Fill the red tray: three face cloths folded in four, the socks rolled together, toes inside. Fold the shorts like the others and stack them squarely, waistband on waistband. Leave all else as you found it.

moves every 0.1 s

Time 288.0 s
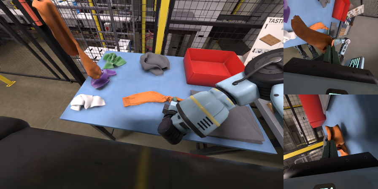C555 R548608325535535587487594468002e583536295 L427514351581557488556418492003e385530296 E508554

R497506486493502503500
R497506486493503503500
R496507486491504504500
R496508486489505505500
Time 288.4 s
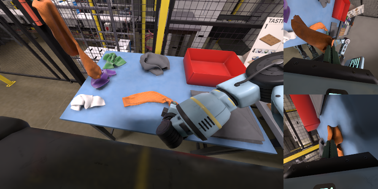C555 R547611319536547581480588458002e585538295 L427514351581557488556418492003e385530296 E508554

R496508486489505505500
R495507487489505505500
R495507487489505506500e505502498
R496508487490505506500e505502498
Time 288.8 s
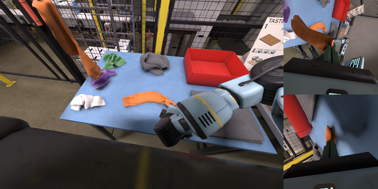C555 R545614313538562568470578446002e587540294 L427514351581557488556418492003e385530296 E508554

R495507487491507505500
R494506488491508505500
R494506489492509505500
R494505490493509505500
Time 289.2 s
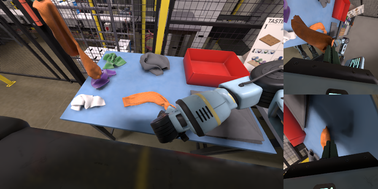C555 R542617307540574555457568440002e588543294 L427515351581557488556418492003e385530296 E508554

R496503493496505503500
hold
hold
hold
hold
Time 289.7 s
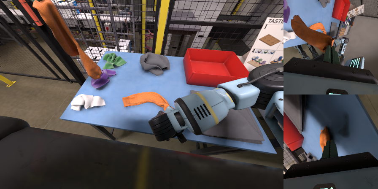C555 R541618306540577550453564440002e588544294 L427515351581557488556418492003e385530296 E508554

R502499497498502501500
R503498493497504503500
R503497491497505503500
R503498492497505503500
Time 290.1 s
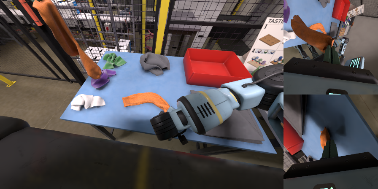C555 R542617303540580545447560440002e590545293 L427515351581557488556418492003e385530296 E508554

R502501495497503502500
R501505497498501502500
R500506497498500502500
R500506497
